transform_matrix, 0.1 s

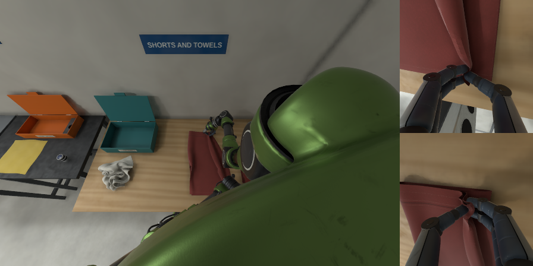R 481 -397 27, 11 15 -98, -44 -88 -18, 0, tips 0 -4 140, 12 9 144, -12 9 145. L 68 -245 28, 12 15 -98, -60 -78 -19, 0, tips 0 5 141, 12 -6 144, -12 -7 144. Base. Head -35 60. Camera 87 -41 959, 41 -28 -87, -57 -82 0
right matrix: 0.891 -0.442 0.106 0.481 -0.454 -0.878 0.152 -0.397 0.026 -0.183 -0.983 0.027; gripper: 0.000; thumb: 0.000 -0.004 0.140; index: 0.012 0.009 0.144; middle: -0.012 0.009 0.145
left matrix: 0.790 -0.602 0.120 0.068 -0.613 -0.775 0.151 -0.245 0.002 -0.193 -0.981 0.028; gripper: 0.000; thumb: 0.000 0.005 0.141; index: 0.012 -0.006 0.144; middle: -0.012 -0.007 0.144
base: 0.000 0.000 0.000
head: -0.609 1.047

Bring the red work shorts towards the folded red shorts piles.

right matrix: 0.891 -0.449 0.066 0.481 -0.453 -0.886 0.096 -0.399 0.015 -0.116 -0.993 0.026; thumb: 0.000 -0.012 0.144; index: 0.012 0.012 0.145; middle: -0.012 0.013 0.145
left matrix: 0.790 -0.609 0.072 0.066 -0.613 -0.783 0.101 -0.247 -0.004 -0.124 -0.992 0.025; thumb: 0.000 0.012 0.143; index: 0.012 -0.012 0.145; middle: -0.012 -0.012 0.145
head: -0.608 1.047
